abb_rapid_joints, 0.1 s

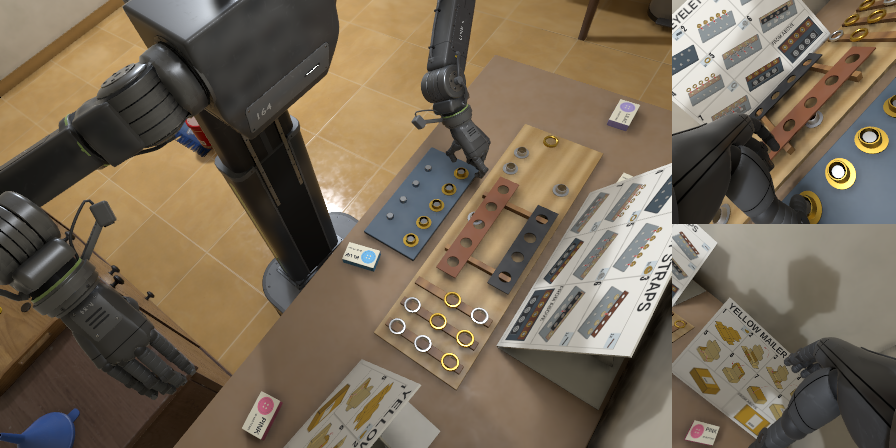R joints -67 67 95 135 88 -81 22, 329 -410 1196, 0 0 -100, 100 0 0, 81, tips 13 -10 103, 18 89 104, 3 90 105, -11 90 102, -24 88 86. L joints 12 73 -67 128 -1 -47 81, 330 246 844, -2 -7 -100, -99 11 1, 35, tips 13 -7 93, 12 -72 94, 6 -37 62, -8 -34 55, -18 -33 50. Torso joints 820. Base. Camera 653 -321 1690, -46 28 -84, 72 67 -17
T_ROB_R: MoveAbsJ [-66.5,66.5,94.5,135.1,88.3,-80.7,22.0], vmax, fine, tool0;
T_ROB_R: g_MoveTo 80.6;
T_ROB_R: Set_thumb [12.5,-10.4,103.3];
T_ROB_R: Set_index [17.8,89.0,104.3];
T_ROB_R: Set_middle [3.3,89.6,105.3];
T_ROB_R: Set_ring [-10.5,89.9,102.2];
T_ROB_R: Set_little [-23.7,87.8,85.8];
T_ROB_L: MoveAbsJ [12.5,72.8,-67.1,127.5,-1.0,-46.6,81.4], vmax, fine, tool0;
T_ROB_L: g_MoveTo 35.1;
T_ROB_L: Set_thumb [13.4,-6.8,93.3];
T_ROB_L: Set_index [12.1,-72.0,93.8];
T_ROB_L: Set_middle [5.6,-37.0,62.2];
T_ROB_L: Set_ring [-8.4,-33.5,55.2];
T_ROB_L: Set_little [-18.3,-32.8,49.5];
Set_torso [820.0];
Set_base [0.0,0.0,0.0];

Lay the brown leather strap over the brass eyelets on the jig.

T_ROB_R: MoveAbsJ [-66.5,66.6,94.6,135.0,88.3,-80.8,22.0], vmax, fine, tool0;
T_ROB_L: MoveAbsJ [21.0,59.2,-66.6,124.6,5.8,-62.4,76.4], vmax, fine, tool0;
T_ROB_L: g_MoveTo 35.4;
T_ROB_L: Set_thumb [12.5,-6.5,93.5];
T_ROB_L: Set_index [12.0,-72.2,93.8];
T_ROB_L: Set_middle [5.7,-37.1,62.3];
T_ROB_L: Set_ring [-8.4,-33.6,55.4];
T_ROB_L: Set_little [-18.1,-32.8,49.6];
